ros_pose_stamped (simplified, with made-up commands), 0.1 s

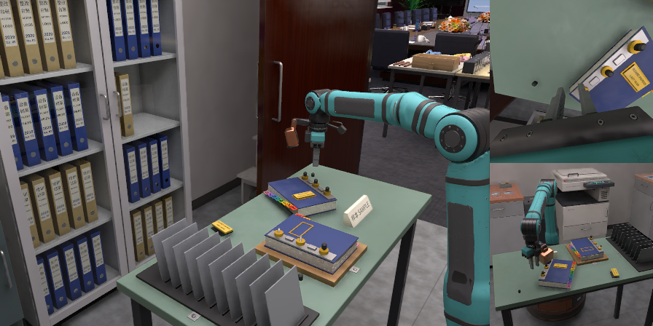R 725 -93 110, 0 1 -100, -68 73 1, 26. Base. Camera -248 1011 695, 72 -58 -38, -62 -78 0
pose: {position: {x: 0.7250, y: -0.0931, z: 0.1100}, orientation: {x: -0.366, y: 0.931, z: 0.005, w: 0.000}}
gripper: {position: 0.0257}
base: {forward: 0.0000, left: 0.0000, turn_left: 0.000}

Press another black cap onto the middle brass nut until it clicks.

pose: {position: {x: 0.7752, y: -0.1425, z: 0.0835}, orientation: {x: -0.371, y: 0.928, z: 0.001, w: 0.001}}
base: {forward: 0.0000, left: -0.0001, turn_left: 0.000}
